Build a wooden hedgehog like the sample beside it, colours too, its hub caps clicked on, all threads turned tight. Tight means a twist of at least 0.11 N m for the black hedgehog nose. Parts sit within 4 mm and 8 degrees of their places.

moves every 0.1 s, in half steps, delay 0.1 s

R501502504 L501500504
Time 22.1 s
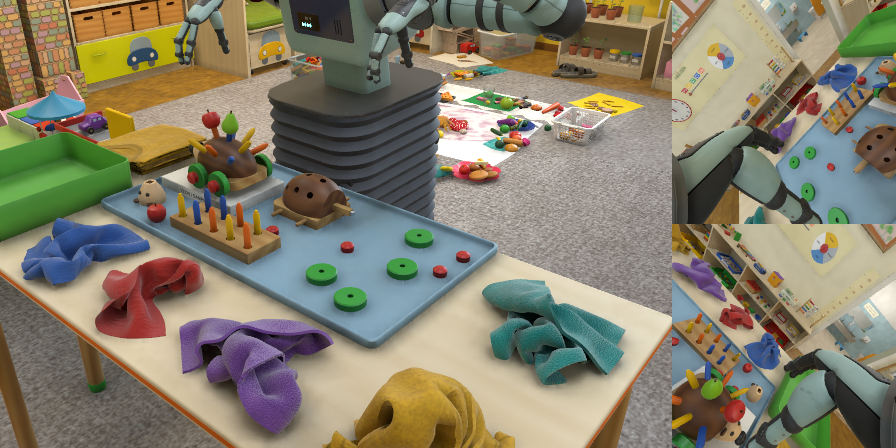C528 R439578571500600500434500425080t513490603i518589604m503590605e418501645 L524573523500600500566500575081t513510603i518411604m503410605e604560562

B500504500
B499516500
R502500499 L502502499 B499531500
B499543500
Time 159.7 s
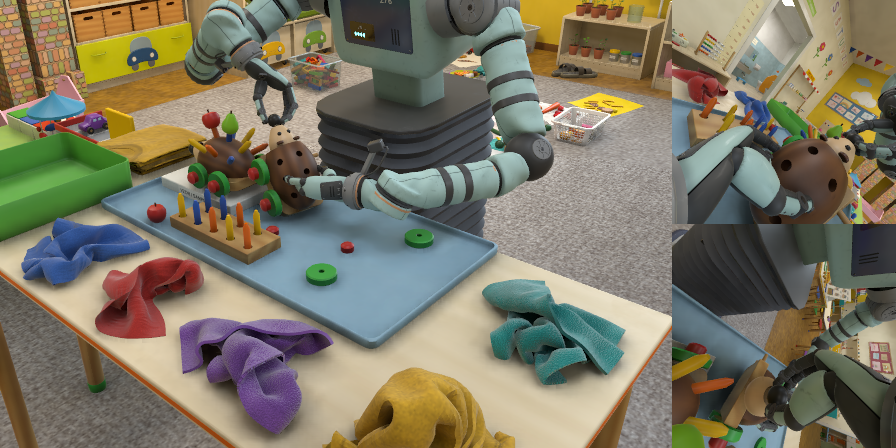C528 R471606556500583445599508512019t512523604i520554605m506555605e426601633 L485626536458510590590494543035t513495604i513433605m505462553e591620539

R499498498538586449500e502518524
R498500499536588449500t503509498m499496499
R498500499536588449500
R498500501536588449500e503512520
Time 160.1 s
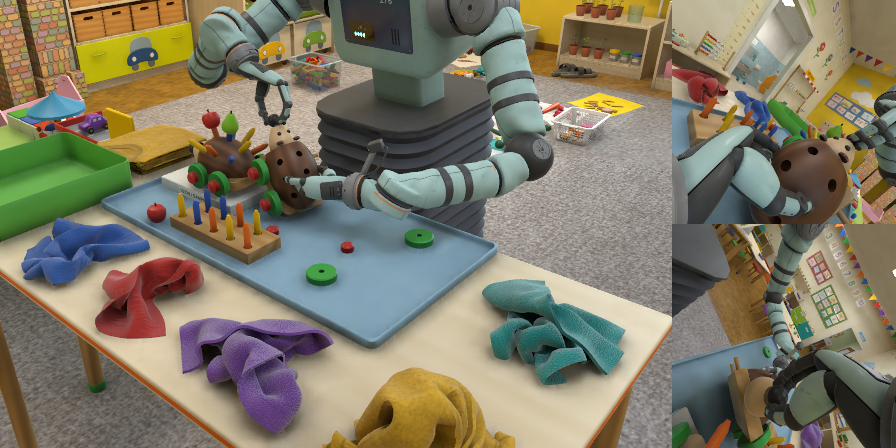C528 R471606556507595469581477446019t513523604i520554605m505555605e426605639 L485626536458510590590494543035t513495604i512433605m505462553e591620539

R498500501536588449500
R498502501538588449500e504508509
R498502501538586447500
R496502501536588449500
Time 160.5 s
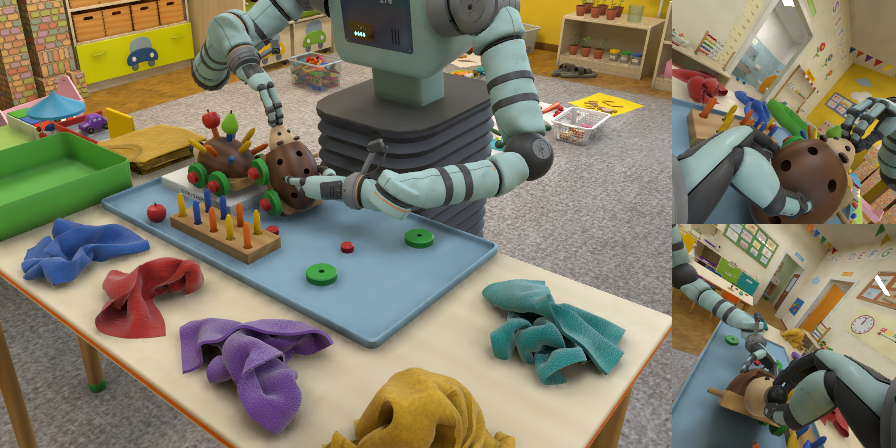C528 R471606556530594485519478404019t513523604i520554605m505554605e427607643 L485626536458510590590494543035t513495604i512433605m505462553e591620539

R497502503536588449500e501498489
R497504503538588449500
R497504505538588449500
R497504505538588449500e493478473
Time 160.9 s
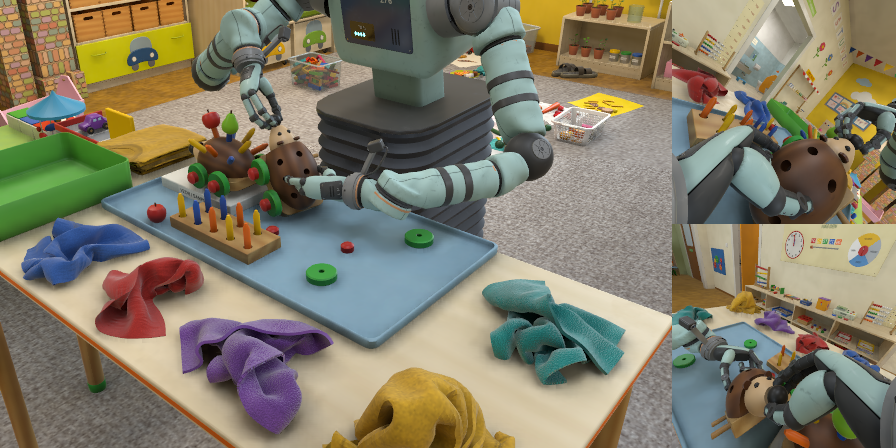C528 R471606556554582481453511413019t513523604i520554605m505554605e428607642 L485626536458510590590494543035t513495604i512433605m505462553e591620539

R499504504537586451500
R499502504529570459500
R499502504522550472500
R501502504512528484500
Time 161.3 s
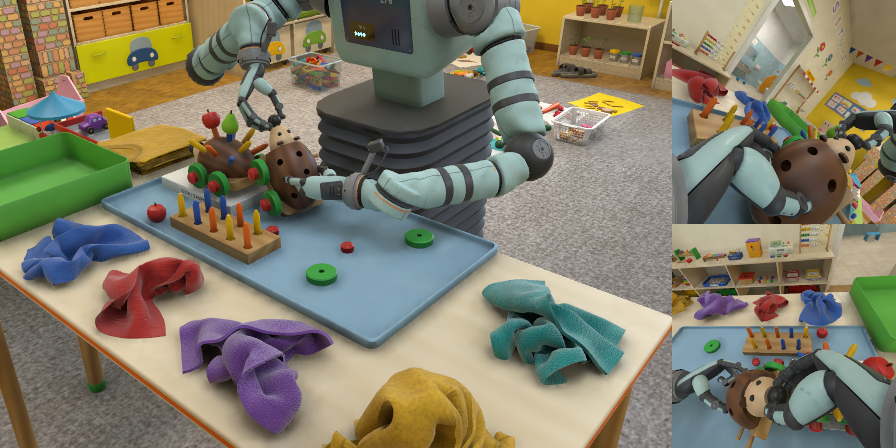C528 R471607556564568465424549457019t513523604i520554605m505554605e426602637 L485626536458510590590494543035t513495604i512433605m505462553e591620539

R501500504
Rt501509498
hold
Rt500507499i499495499m500497499
Rt500502500i500498500m500499500
R501500502499496502500t500499500i500501500m500501500
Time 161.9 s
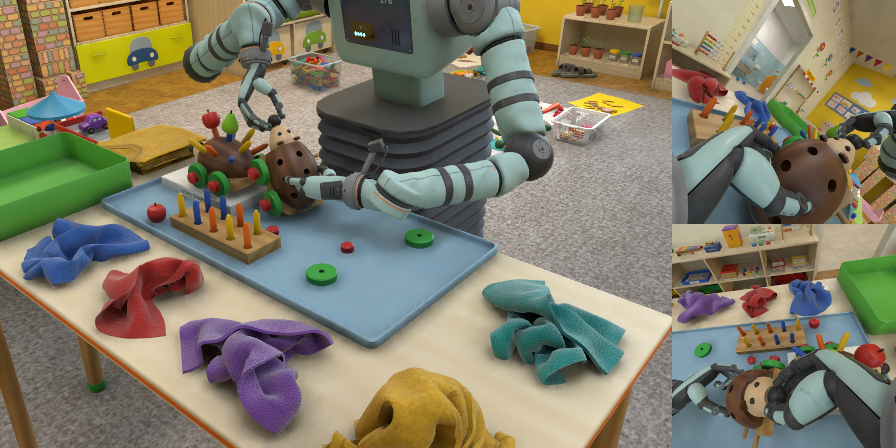C528 R471606556564566462424554464019t513523604i520554606m505555605e424600636 L485626536458510590590494543035t513495604i512433605m505462553e591620539

R501500502490480511500t500499500i500501500m500501500e507514502
R502500499483462521500t500498500i500502500m500502500
R502500499474440534500t500498500i500502500m500502500
R502498499464422545500t500494500i500507500m500507500
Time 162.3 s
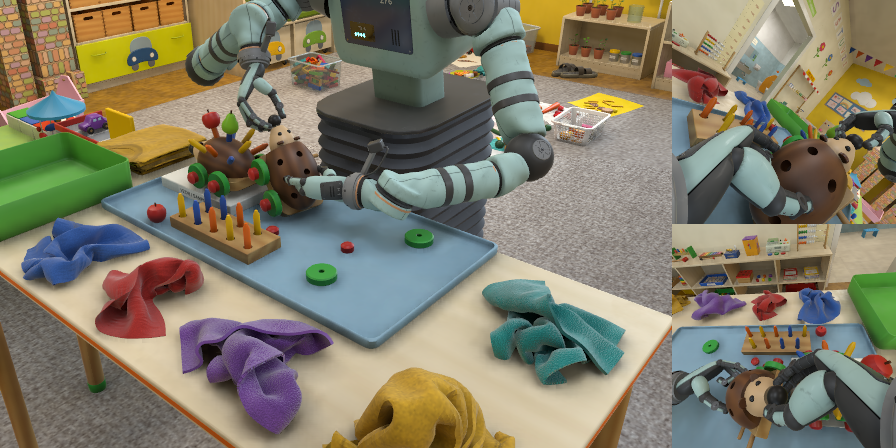C528 R471606556564570467426545450022t513521604i520556606m505556605e426603637 L485626536458510590590494543035t513495604i512433605m505462553e591620538

R504500501461414549500t500493500i500508500m500509500
R504500501460414552500t500495500
R504500501460412552500m500503500e506510515 Lt502470495
R504500501462412551500
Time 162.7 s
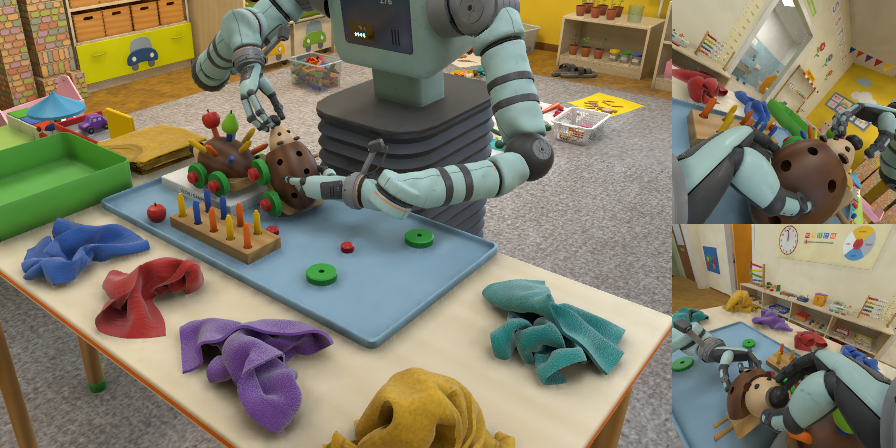C528 R471606556551584483463503407036t513515604i521564606m505565606e428608642 L485626536458510590590494543035t513495604i512433605m505462553e591620538

R505500503462412551500
R505500503460412552500e495492495
R505500503460412552500
R505502505460412552500e495486483
